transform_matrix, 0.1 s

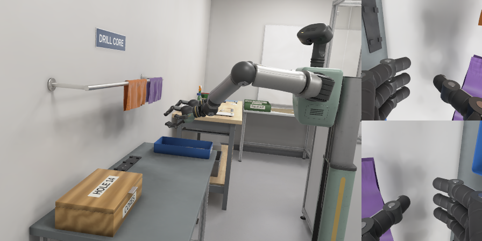R 777 -100 260, 94 11 -33, -33 -4 -94, 30, tips 0 -25 145, 23 23 146, 0 23 146, -23 23 146. L 766 113 250, 94 -3 -33, 33 -1 94, 30, tips 0 25 145, 23 -23 146, 0 -23 147, -23 -23 147. Base. Camera 330 1702 534, 22 -96 -17, -97 -24 7
right matrix: 0.115 -0.330 0.937 0.777 -0.993 -0.043 0.107 -0.100 0.005 -0.943 -0.333 0.260; gripper: 0.030; thumb: 0.000 -0.025 0.145; index: 0.023 0.023 0.146; middle: 0.000 0.023 0.146; ring: -0.023 0.023 0.146
left matrix: 0.029 0.331 0.943 0.766 1.000 -0.008 -0.028 0.113 -0.002 0.944 -0.331 0.250; gripper: 0.030; thumb: 0.000 0.025 0.145; index: 0.023 -0.023 0.146; middle: 0.000 -0.023 0.147; ring: -0.023 -0.023 0.147
base: 0.000 0.000 0.000

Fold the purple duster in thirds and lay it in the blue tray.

right matrix: 0.123 -0.195 0.973 0.782 -0.992 -0.027 0.120 -0.100 0.003 -0.980 -0.197 0.261
left matrix: 0.039 0.196 0.980 0.771 0.999 -0.002 -0.039 0.114 -0.006 0.981 -0.196 0.252; middle: 0.000 -0.023 0.146
